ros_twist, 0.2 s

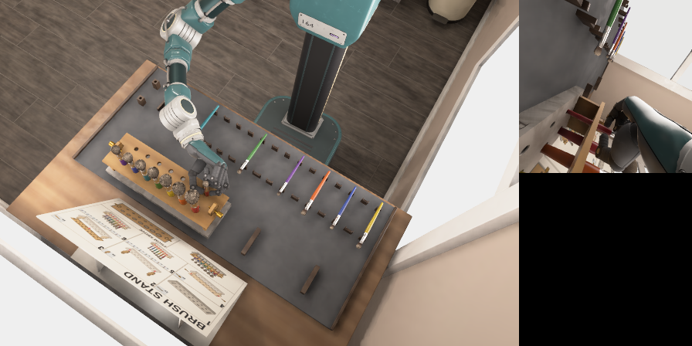R 605 -35 112, 91 34 -26, -35 93 -1, 5, tips 18 31 106, 19 57 108, 6 44 68, -10 41 61, -22 40 55. Base. Camera 857 191 1083, -36 -14 -92, -48 88 6

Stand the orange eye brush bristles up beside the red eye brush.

twist: {linear: {x: -0.001, y: -0.002, z: 0.002}, angular: {x: 0.00, y: 0.00, z: 0.00}}
gripper: {position: 0.010}
thumb: {thumb_x: 0.000, thumb_y: -0.003, thumb_z: -0.001}
index: {index_x: -0.005, index_y: 0.023, index_z: -0.001}
middle: {middle_x: 0.000, middle_y: 0.000, middle_z: 0.011}
ring: {ring_x: 0.000, ring_y: -0.001, ring_z: 0.010}
little: {little_x: -0.001, little_y: 0.000, little_z: 0.010}
cmd_vel: {linear: {x: 0.000, y: 0.000}, angular: {z: 0.00}}
